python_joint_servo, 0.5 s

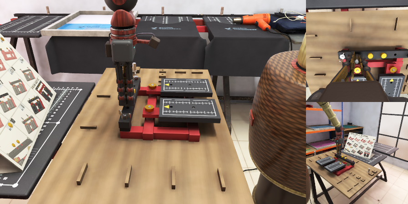R joints -12 18 36 89 0 36 2, 579 121 112, 0 0 -100, 17 -98 0, 14. Torso joints 261. Camera 370 729 461, 18 -85 -50, -98 -21 -1
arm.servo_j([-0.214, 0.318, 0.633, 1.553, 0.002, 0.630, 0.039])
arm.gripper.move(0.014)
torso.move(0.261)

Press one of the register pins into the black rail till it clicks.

arm.servo_j([-0.215, 0.345, 0.644, 1.540, 0.006, 0.606, 0.036])
arm.gripper.move(0.007)
